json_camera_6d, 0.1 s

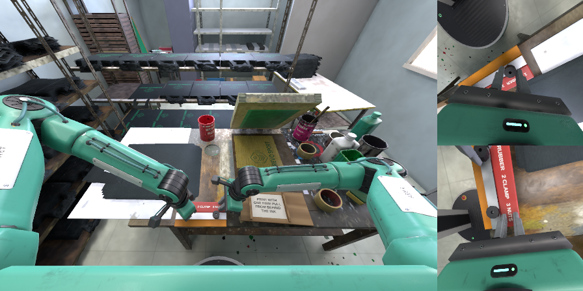R 11 243 590, -42 64 64, 0 -71 71, 14. L -129 260 559, 0 71 71, -72 -49 48, 27. Base. Head 0 45. Camera 625, 0 -71 -71
{"right": {"position": [0.011, 0.243, 0.590], "rotation": [-0.909, -0.294, -0.296, 0.000, -0.709, 0.706], "gripper": 0.014}, "left": {"position": [-0.129, 0.260, 0.559], "rotation": [-0.689, 0.511, -0.514, -0.725, -0.490, 0.484], "gripper": 0.027}, "base": [0.000, 0.000, 0.000], "head": [-0.001, 0.784]}

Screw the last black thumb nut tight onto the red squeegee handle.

{"right": {"position": [0.011, 0.251, 0.598], "rotation": [-0.913, -0.292, -0.284, 0.005, -0.705, 0.710], "gripper": 0.014}, "left": {"position": [-0.129, 0.261, 0.560], "rotation": [-0.951, 0.212, -0.223, -0.308, -0.670, 0.675], "gripper": 0.000}, "base": [0.000, 0.000, 0.000], "head": [-0.002, 0.784]}
